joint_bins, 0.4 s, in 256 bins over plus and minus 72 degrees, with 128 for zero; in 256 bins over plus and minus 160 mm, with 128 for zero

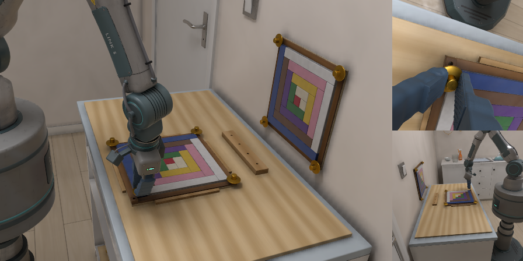R joints 44 36 120 19 36 -60, 363 -253 865, 0 26 -97, 1 97 26, 14. Torso joints 200. Base. Camera 172 -997 1446, 35 80 -49, 93 -37 6

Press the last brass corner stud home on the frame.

130 127 131 128 126 126 26 128 128 128 128
